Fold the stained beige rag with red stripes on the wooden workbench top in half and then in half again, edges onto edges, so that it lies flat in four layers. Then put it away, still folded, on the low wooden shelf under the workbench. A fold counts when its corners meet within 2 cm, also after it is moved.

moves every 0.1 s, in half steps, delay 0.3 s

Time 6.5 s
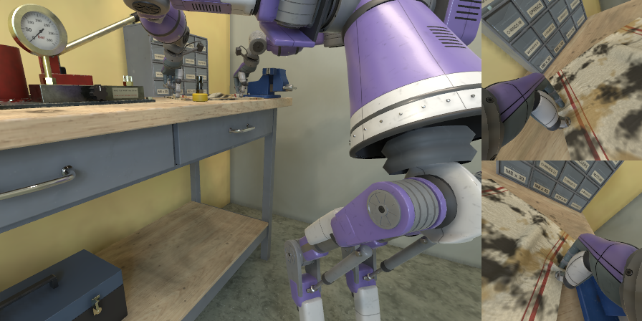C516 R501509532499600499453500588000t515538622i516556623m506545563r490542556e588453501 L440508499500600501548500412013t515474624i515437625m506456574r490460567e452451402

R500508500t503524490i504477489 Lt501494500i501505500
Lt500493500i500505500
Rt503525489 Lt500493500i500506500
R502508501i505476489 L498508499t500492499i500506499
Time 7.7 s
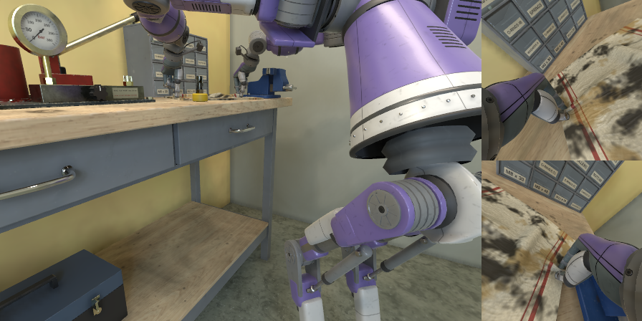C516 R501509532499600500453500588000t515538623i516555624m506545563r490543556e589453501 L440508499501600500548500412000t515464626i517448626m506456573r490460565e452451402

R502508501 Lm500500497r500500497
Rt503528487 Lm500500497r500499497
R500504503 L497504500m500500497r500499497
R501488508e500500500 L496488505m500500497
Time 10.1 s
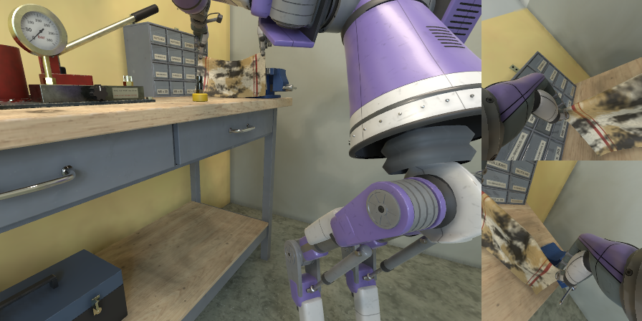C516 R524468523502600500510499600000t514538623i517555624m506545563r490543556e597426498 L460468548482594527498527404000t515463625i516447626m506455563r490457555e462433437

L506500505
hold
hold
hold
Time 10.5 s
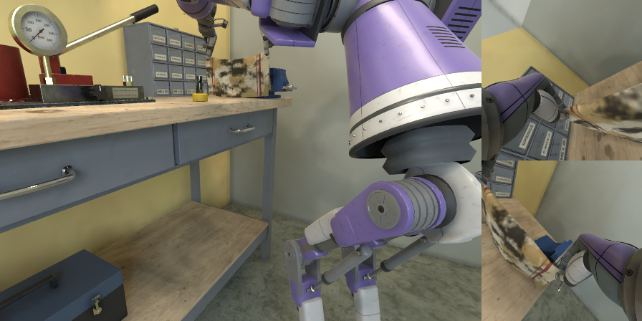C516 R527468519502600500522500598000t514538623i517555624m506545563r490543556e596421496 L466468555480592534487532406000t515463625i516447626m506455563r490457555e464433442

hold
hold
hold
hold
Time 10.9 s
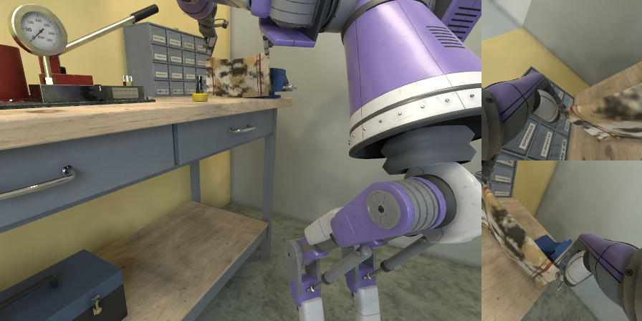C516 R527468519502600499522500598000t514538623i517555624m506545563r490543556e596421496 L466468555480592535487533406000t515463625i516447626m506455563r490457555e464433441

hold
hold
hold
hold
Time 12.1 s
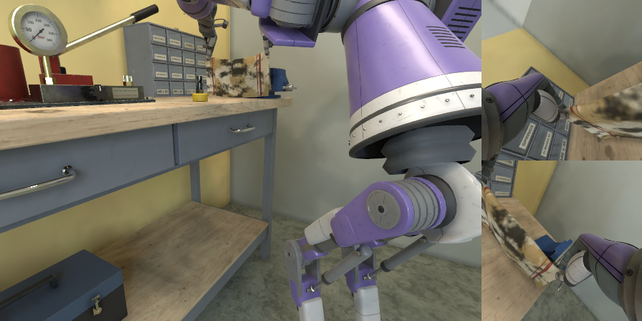C516 R527468519502600499522500598000t514538623i517555624m506545563r490543556e596421496 L466468555480592535487533406000t515463625i516447626m506455563r490457555e464433441

hold
hold
hold
hold
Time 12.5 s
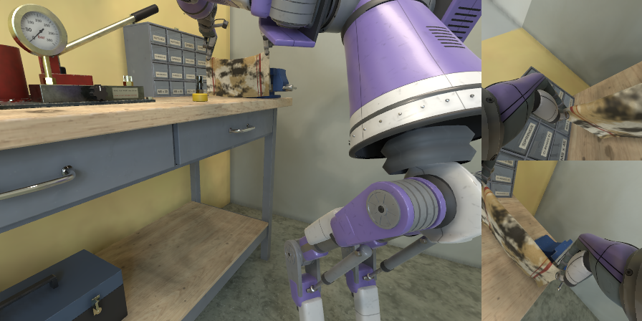C516 R527468519502600499522500598000t514538623i517555624m506545563r490543556e596421496 L466468555480592535487533406000t515463625i516447626m506455563r490457555e464433441

hold
R493516489500500503500 L493514489497500500500
R486530476 L485530477496500499500
R476538460499498504500 L475538461493498499500
R468538448495496506500 L468536448490498500500
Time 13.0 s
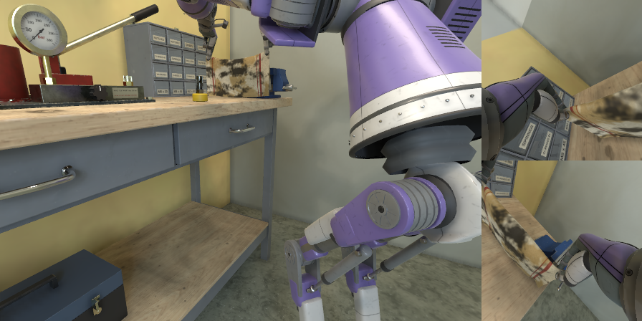C516 R527468518502600500522500598000t514538623i517555624m506545563r490543556e596421496 L466468555480592535487533406000t515463625i516447626m506455563r490457555e464433441

R466538441495494506500 L465536442490498500500
R464540440495494506500 L465538442490496500500
R466544444496496507500 L468544445490496500500e480522458
R469550449496496507500 L468552448490498500500e482526462
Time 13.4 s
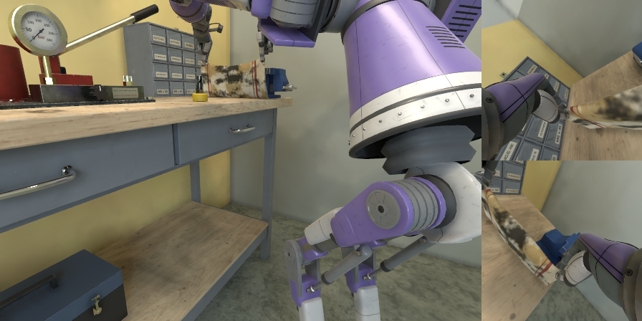C516 R522476509498600498520503598000t514538623i517555624m506545563r490543556e593424496 L461476545480594529488527404000t515463625i516447626m506455563r490457555e461436436

R471554453496496505500 L470556452490498500500e485524467
R473558454496496505500 L473556454492498501500e488520467
R473558454496494505500 L474556456492498501500e490520468
R474556453496494505500e471546494 L472556456490498500500e490520471
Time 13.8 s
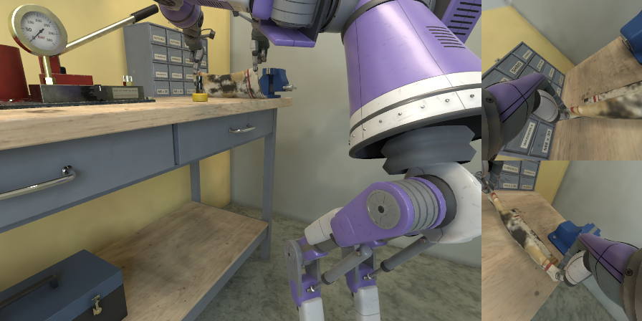C516 R514486497494600495516506599000t514538623i517555624m506545563r490543556e587429495 L454486534480595522490521403000t515463625i516447626m506455563r490457555e456440426

R476552457498496506500e471554497 L473554457490498500500e493520471
R478546461498498506500e474548494 L476546460492498501500
R480536468497498503500 L481536466494498501500
R485526477497498503500e485524493 L485524477496498499500
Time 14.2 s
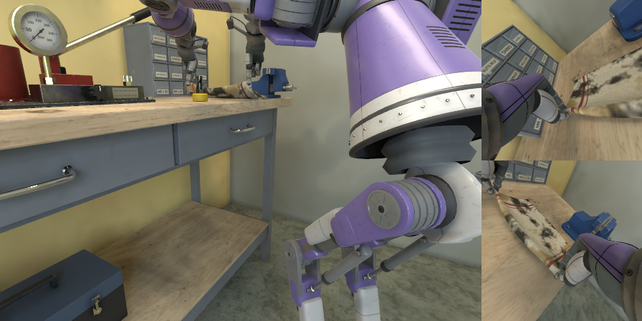C516 R509498487491599492512509599000t514538623i517555624m506545563r490543556e580436493 L448498524479597516492514401000t516463625i516448626m506455563r490457555e454444420

R493514486e490522497 L492514488
R498504496 L497506495
hold
R500500500
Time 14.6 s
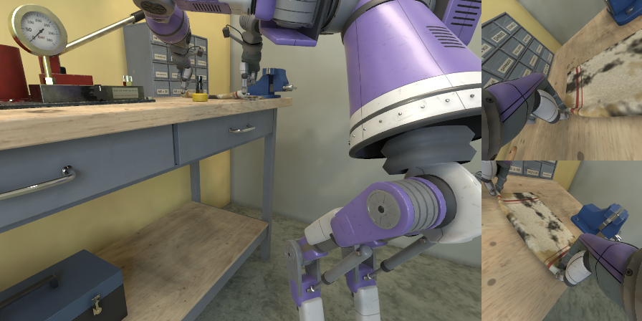C516 R505505481488599491511511599000t514538623i517555624m506545563r490543556e576444492 L444505517479597512493510401000t515463625i516448626m506455563r490457555e453447415

Rt504528487 Li507531483
Rt503518492i503484492m500500502r500499502 Lt502477490i504520490m500501503r500501503
Rt502498499i500503499m500499504r500498506 Lt500499497i500498498m500502507r500503506
Rt500484501i497517501m500499509r500499507 Lt500516500i499483500m500501507r500502506
Rt499482501i496519501m500501507r500500507 Lt500518500i499479500r500501506
Rt499484501i497515501m500500503r500499505 Lt500517500i499481500m500500502r500500505
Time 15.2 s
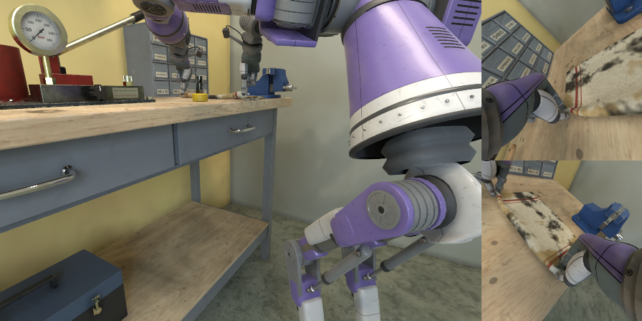C516 R505505481488599491511511599000t515538623i518555624m506545563r490542556e575446492 L444505517479597511493510401000t515463625i516447626m506455563r490457556e453448415

Rt500494500i499505500m500500502 Lt500506500i500493500m500500502
Rm500500502 Li500499500m500500504r500500502
Lt500499500
Ri500499500m500500502 Li500501500
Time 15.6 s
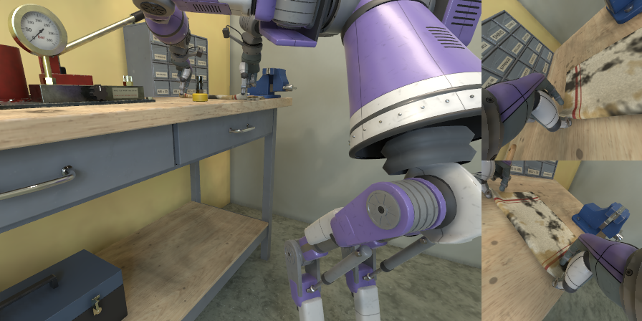C516 R505505481488599491511511599023t515521624i515573625m506544571r490541565e575446492 L444505517479597511493510401022t515479624i515427625m506456570r490460564e453448415

hold
hold
R500496500 L500496500
R500474500 L500474500
R499452504500498500500 L504452498
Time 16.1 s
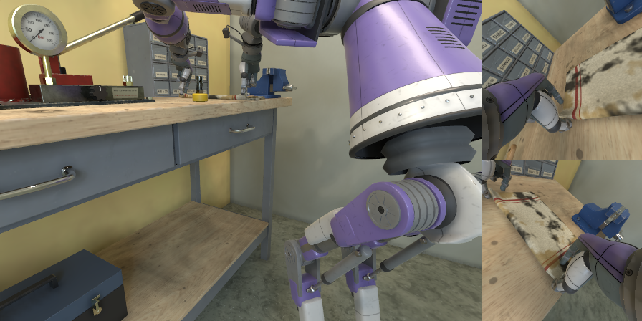C516 R505505481488599491511511599024t515520624i515573625m506544574r490540566e575446492 L444505517479597511493510401024t515480624i515426625m506457574r490460566e453448415

R496446517502490501500 L515446491501492498500
R494454536502482501500 L524454483502484494500
R491470549502474504500 L528470482503476490500
R488484555501470506500 L528484482504470485500
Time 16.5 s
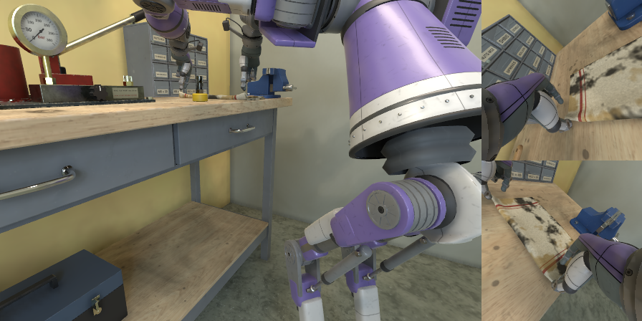C516 R504498482488599491509510599024t515520624i515573625m506544574r490540566e576443492 L444498517479597511494510401024t515480624i515426625m506457574r490460566e453447414

R487492560501466506500 L532490480504468485500
R488494562501466506500 L535492477504468485500
R488494565501466506500 L536494475504468485500
R488492565502464507500 L537494474503468484500
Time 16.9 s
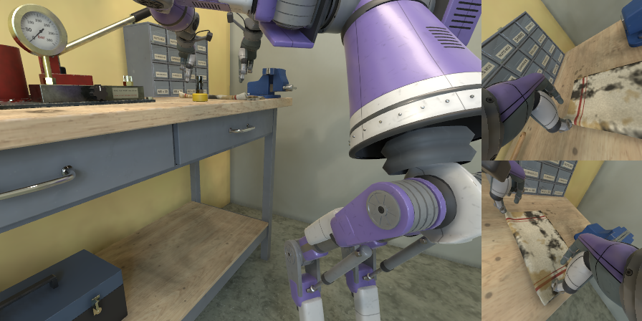C516 R502493492488599489490510599024t515520624i515573625m506544574r490540566e582440495 L451493513485598511514513402024t515480624i515426625m506457574r490460566e453446410

R488494565502464507500 L537494476503468484500
R486494564501466506500 L537494476504468485500
R486494564501468506500 L536496475504468485500
R486494564502466507500 L536496475503468484500
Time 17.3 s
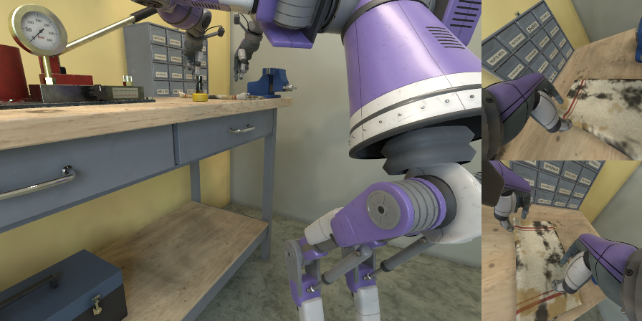C516 R500491506487598487464508593024t515520624i515573625m506544574r490540566e589442500 L459491507493599511537513408024t515480624i515426625m506457574r490460566e452447406

R487496560502464507500 L533498478503468484500
R488500552501466506500 L531500481504468485500
R488508540501466506500 L530508483504468485500
R487514525502466507500 L530514486503468484500
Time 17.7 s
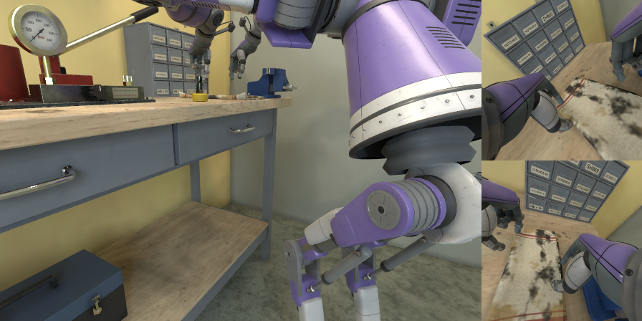C516 R497490519487598484442506581024t515520624i515573625m506544574r490540566e593446502 L467490502501599514559510420024t515480624i515426625m506457574r490460566e452447405

R489524507502468507500e497522500 L526524493501470486500
R490532490502472504500e503514500 L518532500502474488500e498502524
R493530484502476504500e502514501 L512530502502480491500
R494524485500482503500 L507524501502484491500
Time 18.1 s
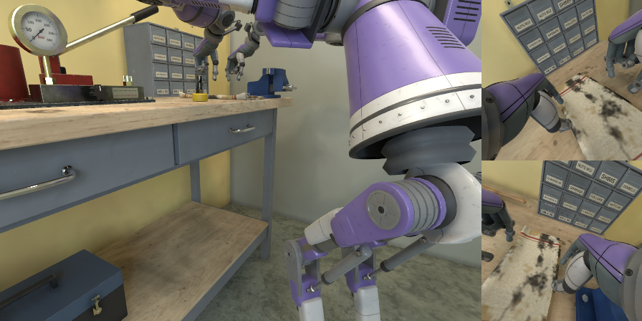C516 R494492527487597481423503564024t515520624i515573625m506544574r490540566e592451502 L473492499508598518577505437024t515480624i515426625m506457574r490460566e453445407

R499512492 L504510501
L502504501
R500500500500500500500 L502500501500500500500
L500500500
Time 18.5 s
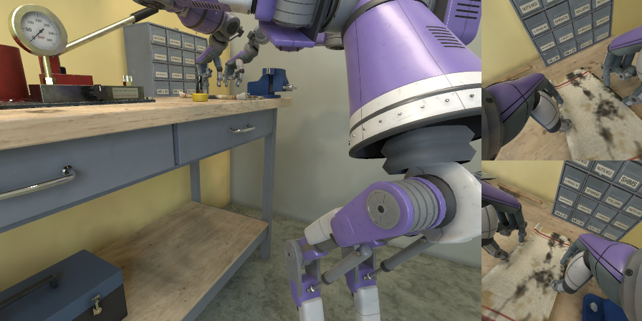C516 R493498523488597479414500551024t515520624i515573625m506544574r490540566e592455503 L476498499512597521586500448024t515480624i515426625m506457574r490460566e453446411

hold
R501504498 L500504500
R501522498 L497522503
R500542500 L496540505
R500544500 L497540503
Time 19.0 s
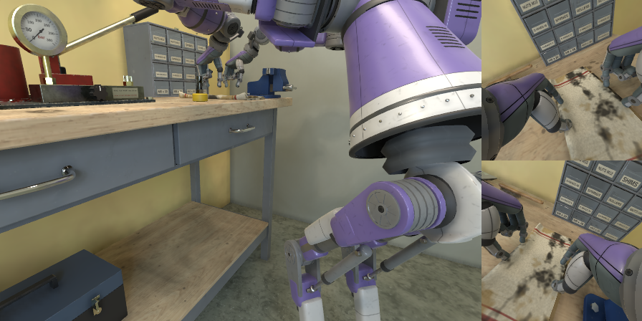C516 R493498523488597479414500551024t515520624i515573625m506544574r490540566e592455503 L476498500512597521586500448024t515480624i515426625m506457574r490460566e453446411

R500532500 L499532502
R500516500 L500518500
R500506500
Rt500501500
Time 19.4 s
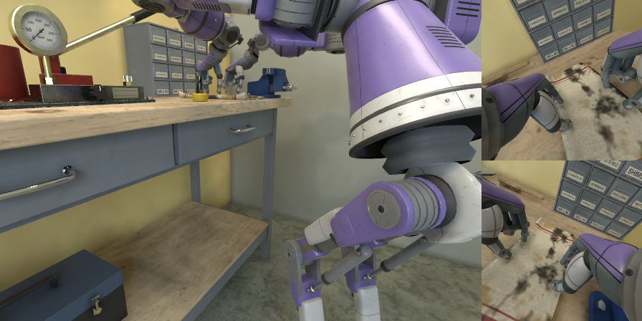C516 R493505523488597479414500551024t515520624i515573625m506544574r490540566e592459503 L475505500512597521586500448024t515480624i515426625m506457574r490460566e453447413

Rt500505500i500495500m500500498r500500499
Rt501507499i501493499m500500497r500500497
Rt500506499m500500497
Rt500503500m500500497r500500497
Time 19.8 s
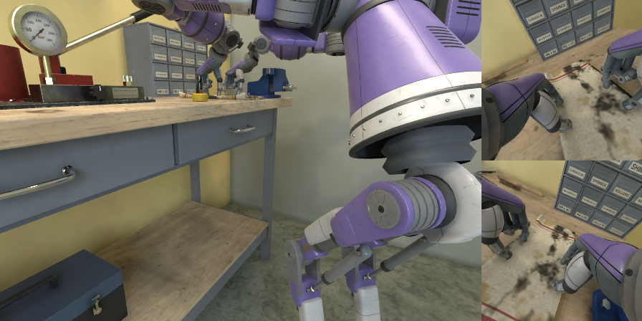C516 R493507523488597479414500551024t515520624i515573625m506544574r490540566e592459503 L475507500512597521586500448024t515480624i515426625m506457574r490460566e453448413

R497500500t500499501i500501501m500500497r500501498
R492502504
R488502505t500499500m500500501
R488502505t500501500i500499500r500500501
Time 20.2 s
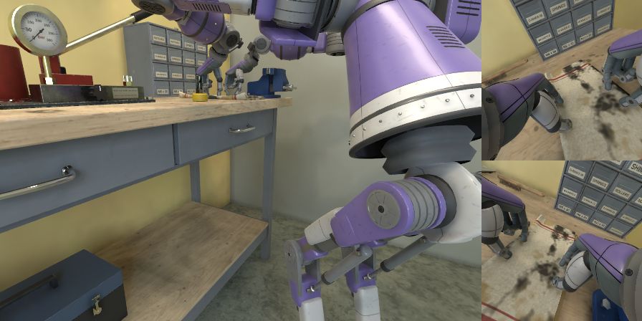C516 R493507523488597479414500551014t515526623i516567624m507544571r490540563e592459503 L475507500512597521586500448023t515480624i515426625m506457574r490460566e453448413

R492502504m500500502r500500502
Ri499500500m500500502
hold
Rr500500501
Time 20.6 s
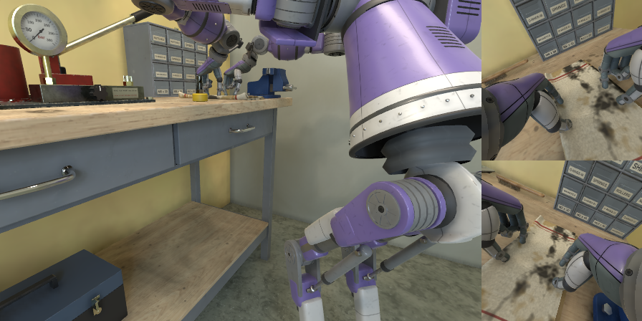C516 R491507524488597479414500551016t516525624i516568625m507544570r490541562e589460501 L475506500512597521586500448023t515480624i515426625m506457574r490460566e453448413

Rm500500501
R499498502t499500500 L500498500
R499490502t500498500i500503500m500500502r500499501 L500490500
R497486503t500495500i500505500r500499502 L498488499
R494488508498500499500t500495500i500505500 L497494500498500496500
R491494508 L496498502
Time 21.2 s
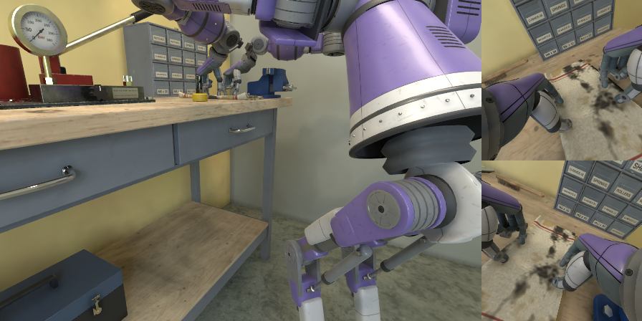C516 R490507524488597479414500551015t515525624i515567625m507543572r490541564e589460501 L475506500512597521586500448023t515480624i515426625m506457574r490460566e453448413

Ri500502500 L496500502
hold
hold
hold
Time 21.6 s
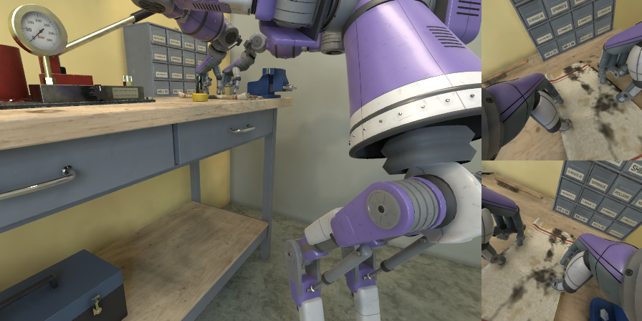C516 R489505526488597479414501552023t515521624i515573625m507543574r490540566e587459500 L475505500514597520586498448023t515480624i515426625m506457574r490460566e453447412

R500508500 L500510500
R500526500498500499500 L500526500498498499500
R500532500 L502532501
R498526499 L502524501
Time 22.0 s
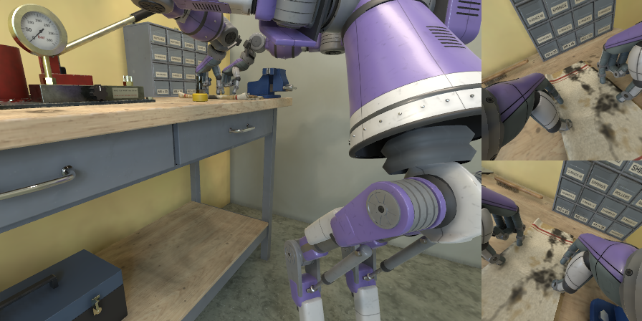C516 R489505526488597479414501551023t515520624i515574625m507543574r490540566e587459500 L475505500514597520586499448023t515480624i515426625m506457574r490460566e453447412

R500522497 L502520501
R498518499 L502518501498500499500i499500500
L500516500t500498500i500503500
Lt501494499i501506499m500500497r500500497
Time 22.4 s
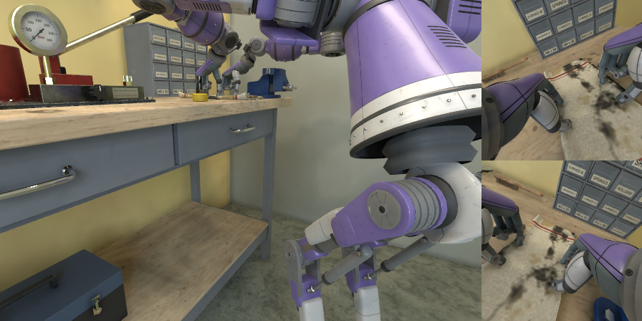C516 R489508526488597479414501552024t515520624i515574625m507543574r490540566e586461499 L475508500514597521586499449023t515479624i515426625m506456574r490460566e453448413

Ri500500501
Rt500500501 Lm500500497r500500497
Li500503500m500500497r500500497
Rt500502500i500498500 Lt500495500i500505500m500500497
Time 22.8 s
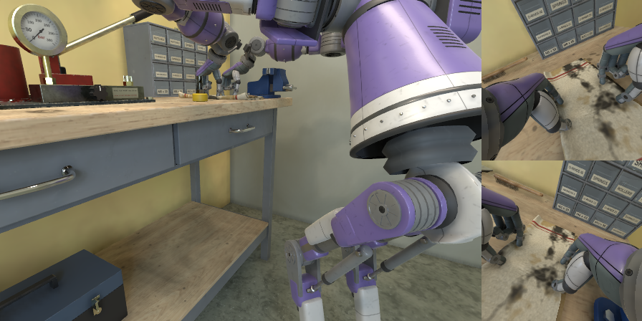C516 R489508526488597479414501552024t515520624i515574625m507543574r490540566e586461499 L475508501514597521586499449020t515477623i516429624m506456572r490460564e453448413

R500516500t500506500i500495500 Lt501486497i501514497m500500497r500499498
Lt502475493i503525492m500500497r500499498
Lt502473491i504525491m500500497r500499497
Rt500506500i500499500 Lt501480493i503518493m500500497
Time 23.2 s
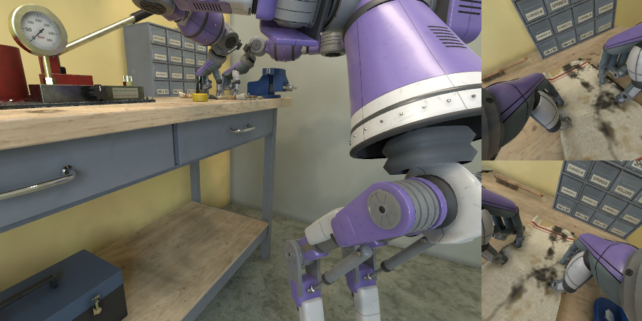C516 R489508526488597479414501552023t515520625i515573625m507543574r490540566e586461499 L475508501514597521586499449016t516475623i516432624m507456569r490459561e453448413

R501514498t500506500 L499512502t500481493m500499498r500499498
Rt499506500 Lt499480492i499518492m500499498r500499498
Rt499507499 Lt500480492i499519492
Rt499507499 Lt500479491i498519491r500499499
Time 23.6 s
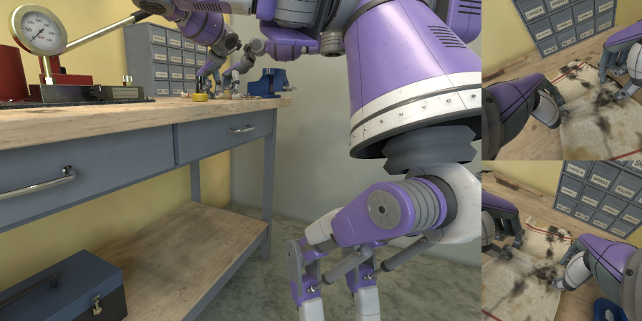C516 R489508526488597478414501552018t516525625i515572626m507543574r490540566e586461499 L475509500514597521586498449000t519463621i521444622m507456564r490458558e453448413

R500516500t499507499 Lt500478491i499520490
L497516497t503477490i504522490
Rt499505500
hold
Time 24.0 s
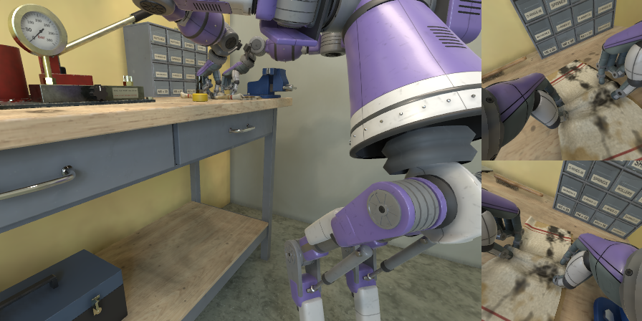C516 R489508526488597478414501551013t516530625i515573626m507543574r490540566e586461499 L475508501514597521586498449000t515462621i517444623m507455563r490457556e453448413

Rt499505500 Lt503476490
Rt499506500
R499514502t499507499 Li504522489
Rt499505499 Li504523489
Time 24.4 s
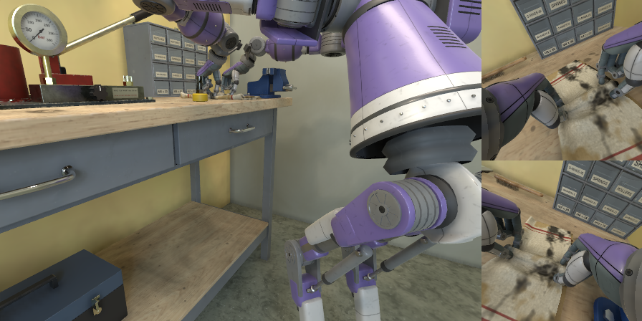C516 R489508525488597478414501551010t516533625i515573626m507543574r490540566e586461499 L475508501514597521586499449000t515462622i516444623m507455563r490457556e453448413

Rt500513495i501487497m500500499r500500499 L497516497i504523489
R500516500t501522490i503476493m500500497r500500497
Rt502528486i504469489
Rt502523488i504475490m500500497r500500497
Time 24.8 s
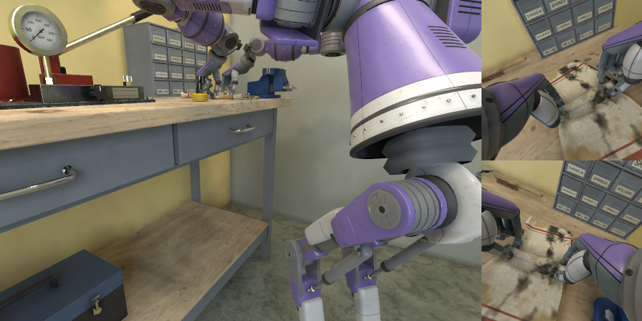C516 R489508526488597478414501551005t516538625i515572626m507543574r490540566e586461499 L475508501514597521586499449000t516462622i518444623m507455563r490457556e453448413

Rm500500497r500500497
Rm500500497r500500497
Rm500500497r500500497
Rm500500497r500501497
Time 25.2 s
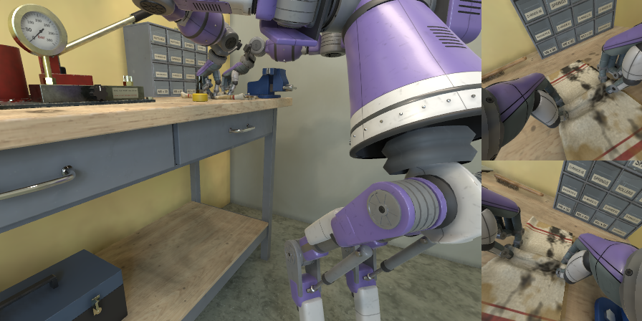C516 R489508525488597478414501551000t516545622i515565624m507543570r490540562e586461499 L475508501514597521586499449000t516462622i517444623m507455563r490457556e453448413

R498508499m500500497 L497512497
R501490493497504495500m500500497r500501498 L495492493495506496500
R501466483494508492500m500501498r500501498 L490468490492512494500
R503436474490514490500m500501498 L486438486492516491500t503475489
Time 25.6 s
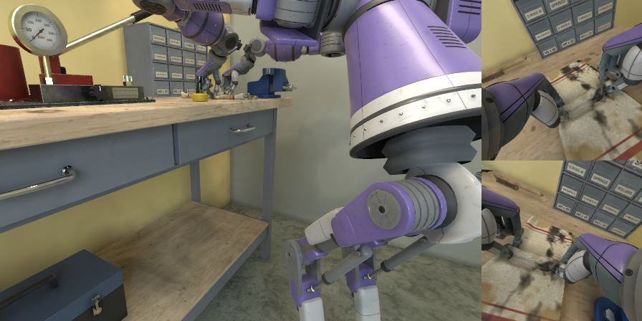C516 R489508526488597478414501552000t517545622i517565624m507544566r490541558e586461499 L475508501514597521586499449000t516462622i517444623m507455563r490457556e453448413

R504414470488518490500m500501499r500501499 L486416483490520490500i504524488
R505408468488518490500r500502499 L486410483489522488500
R502410466487518487500 L483410483489524485500
R502416460487520487500 L482414480489524485500t503474488
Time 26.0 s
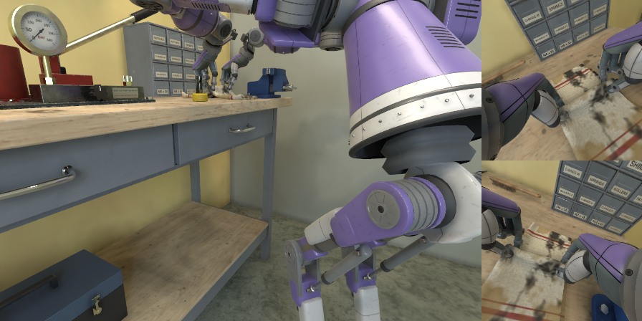C516 R490496521492596473420510559000t517545622i517565624m507545563r490542556e586452499 L473497498522597513580490440000t516462623i517444623m507455563r490457556e452447406

R501424454486520489500t502523488 L481422476487526487500
R504444457484524492500e491456485 L485446480485528490500
R503464461481528495500i503475490e499458489 L490468487484532492500
R502480463481530498500 L492482491482534493500
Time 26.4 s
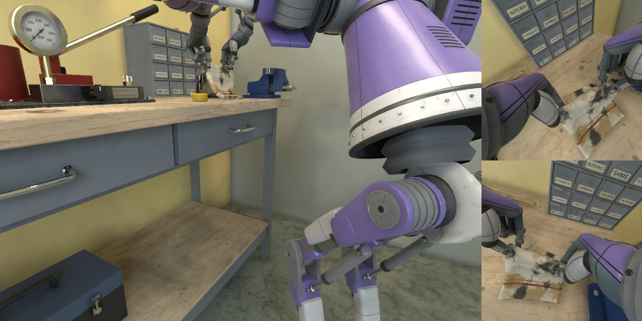C516 R491480513495594466429521568000t516545622i517565624m507545563r490544555e583443497 L470481494532595502568479430000t516463623i516445623m507455563r490457556e453445403

R502486463480530499500 L494486492481532495500
R503490458480530499500 L494490492480532496500e503488531
R501494457480530499500 L495492491481534495500t502473488
R500496456480530499500 L493494489481534495500
